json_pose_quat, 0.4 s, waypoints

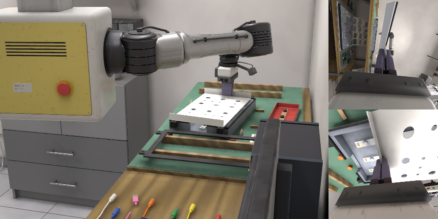R 560 -465 103, 0 1 -100, -96 29 0, 1. L 573 290 97, 27 -96 2, 0 2 100, 2. Base. Camera -1137 -469 586, 94 14 -31, 14 -99 -2
{"right": {"position": [0.560, -0.465, 0.103], "rotation": [0.001, -0.595, 0.804, 0.004], "gripper": 0.001}, "left": {"position": [0.573, 0.290, 0.097], "rotation": [0.708, 0.693, 0.098, 0.097], "gripper": 0.002}, "base": [0.000, 0.000, 0.000]}

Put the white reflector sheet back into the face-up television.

{"right": {"position": [0.646, -0.471, 0.091], "rotation": [0.002, -0.595, 0.803, 0.001], "gripper": 0.000}, "left": {"position": [0.573, 0.290, 0.099], "rotation": [0.714, 0.686, 0.101, 0.094], "gripper": 0.000}}
